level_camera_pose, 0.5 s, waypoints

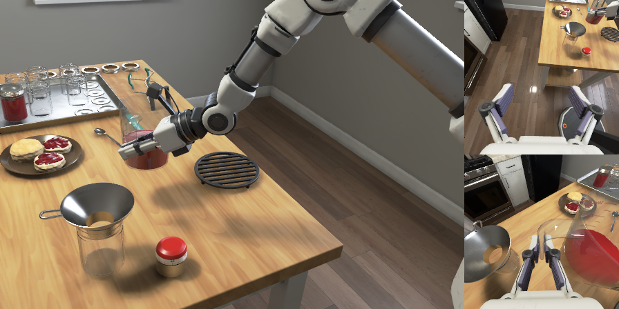R -180 487 803, -85 51 10, 13 2 99, 9. L -138 341 184, -42 64 64, 83 0 55, 96. Camera 1596, 4 51 86, 100 -8 0
R455622451415551510513502599009 L466585296458564564583500555096

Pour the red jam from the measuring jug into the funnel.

R464605425416552484485506599000 L466585296457564564583500555096
